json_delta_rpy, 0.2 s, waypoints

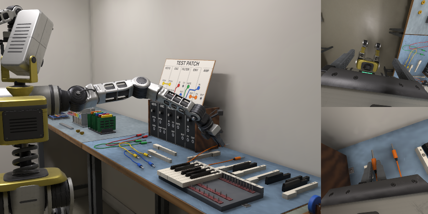R -95 -859 65, 5 -64 -77, -100 -8 0, 12. L 341 -4 464, 0 0 -100, 0 -100 0, 110. Base. Camera -1471 34 495, 91 -39 -16, -39 -92 0

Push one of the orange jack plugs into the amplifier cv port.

{"right": {"position": {"x": 13.9, "y": 37.2, "z": 37.0}, "rotation": {"roll": 1.1, "pitch": 0.1, "yaw": 0.7}, "grip": 0.00}, "left": {"position": {"x": 0.1, "y": 0.3, "z": 0.0}}}
